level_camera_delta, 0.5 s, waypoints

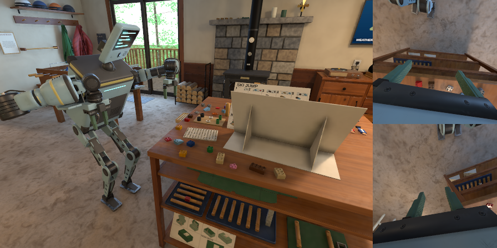R -421 393 828, 0 100 0, 52 0 85, 50. L -118 396 1322, -4 100 -3, 52 4 85, 110. Base. Camera 540, 0 43 90, 100 0 0

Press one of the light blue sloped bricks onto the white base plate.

R500500500 L498499496504502496500
